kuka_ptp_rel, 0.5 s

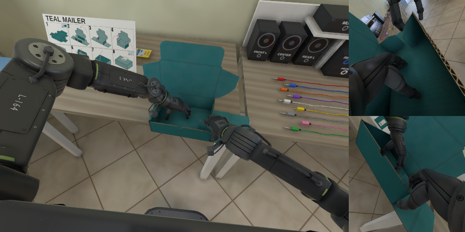R joints 21 44 -54 128 9 -66 49, 432 -98 857, 17 6 -98, 93 33 18, 47, tips 13 9 104, 18 69 106, 3 69 105, -11 69 102, -23 71 91. L joints 89 21 -131 80 -34 19 115, 515 30 814, 1 -2 -100, -18 98 -2, 77, tips 13 6 104, 17 -84 105, 4 -84 105, -11 -84 102, -23 -84 88. Torso joints 739. Base. Head 5 55. Camera 118 7 1398, 57 5 -82, 9 -100 0

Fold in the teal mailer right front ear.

R: PTP_REL {A1 8.90, A2 4.99, A3 -5.49, A4 -4.42, A5 22.24, A6 13.79, A7 -21.56}
R: GRIP(46.9)
L: GRIP(74.0)
